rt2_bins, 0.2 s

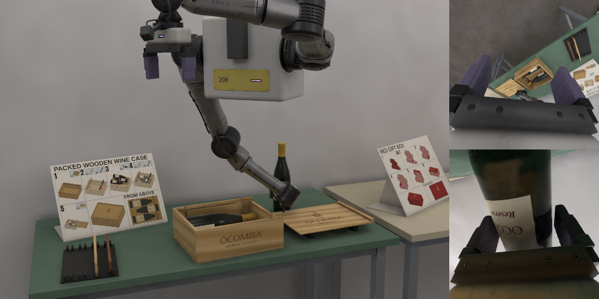R -377 -75 88, -81 -55 -23, 56 -83 0, 86. L 607 111 662, 0 0 -100, 0 -100 0, 94. Base. Camera 1602 873 748, -83 -52 -21, -52 85 -2

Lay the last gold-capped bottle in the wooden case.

0 128 128 128 128 128 128 130 128 128 128 128 128 128 0 128 128 128
